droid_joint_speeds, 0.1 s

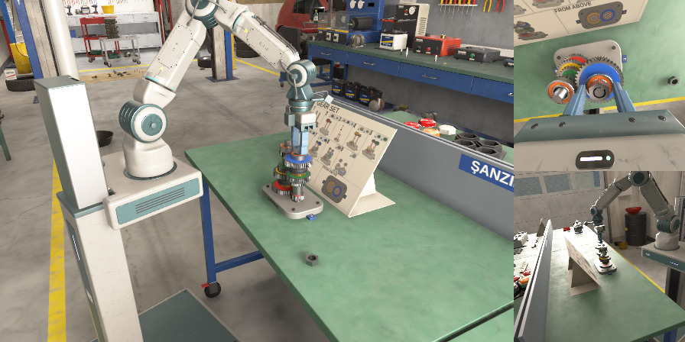R joints 1 34 -56 109 34 56 128, 404 -319 208, 0 0 -100, -35 -94 0, 45. Torso joints 600. Base. Camera -400 -1052 644, 59 68 -43, 75 -66 -2

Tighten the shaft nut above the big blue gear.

[0.31, -0.21, 0.47, 0.01, -0.37, -0.16, -1.67, 0.59, 0.000, 0.000, 0.000, 0.00]
